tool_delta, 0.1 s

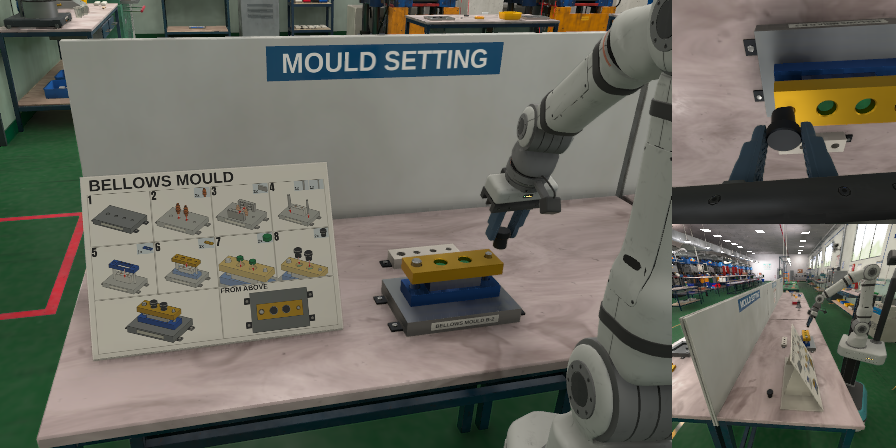R 305 457 944, -8 94 33, -96 1 -27, 31. Base. Camera 622, 1 43 90, 100 -2 0

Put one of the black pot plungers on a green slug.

R485538509499500500490 B500500500
